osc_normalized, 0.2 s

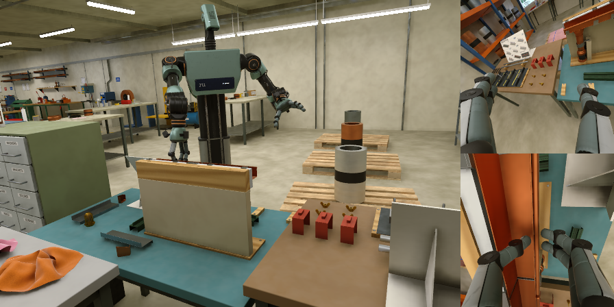R 682 -256 294, 11 -10 -99, -78 61 -15, 15, tips 0 -19 144, 12 14 145, -12 14 146. L 537 287 426, 91 -14 -39, -34 -79 -51, 126, tips 0 75 145, 12 -74 147, -12 -74 147. Base. Camera 1943 -263 614, -96 17 -23, 19 98 -6

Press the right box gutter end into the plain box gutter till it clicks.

[0.000, 0.000, 0.000, 0.000, 0.000, 0.000, 0.73, 0.000, 0.011, 0.001, 0.000, 0.009, 0.004, 0.000, 0.000, 0.000, 0.000, 0.000, 0.000, 0.000, 0.000, 0.000, -1.00, 0.000, 0.000, 0.000, 0.000, 0.000, 0.000, 0.000, 0.000, 0.000, 0.000, 0.000, 0.000]
